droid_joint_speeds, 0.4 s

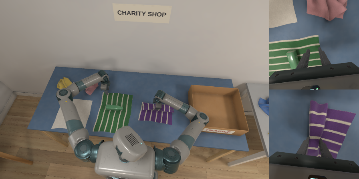R joints 64 38 -73 108 64 -93 -25, 595 -188 860, 12 0 -99, -99 0 -12, 42. L joints 88 40 -99 84 89 -79 -46, 685 289 903, 0 0 -100, 100 0 0, 39. Torso joints 732. Base. Camera -100 -79 2245, 53 7 -85, 11 -99 -2

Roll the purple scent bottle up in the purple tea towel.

[-0.11, 0.12, -0.07, 0.39, -0.59, 0.13, 0.28, 0.71, 0.00, 0.00, 0.00, -0.01, 0.00, 0.00, 0.00, 0.70, 0.000, 0.000, 0.000, 0.000]
